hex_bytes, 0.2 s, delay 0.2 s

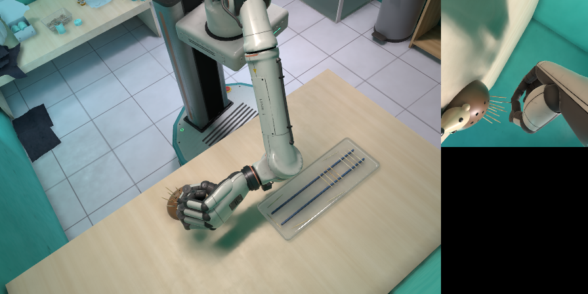R -211 852 393, -96 16 25, -25 2 -97, 0, tips 20 60 155, 27 72 156, 9 62 98, -14 58 88, -31 56 80. Base. Camera 954, -9 83 55, 99 11 0

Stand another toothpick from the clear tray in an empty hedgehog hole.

800800800800800800FEE8008008008008008008037FB8148037FE80F800800800800800800
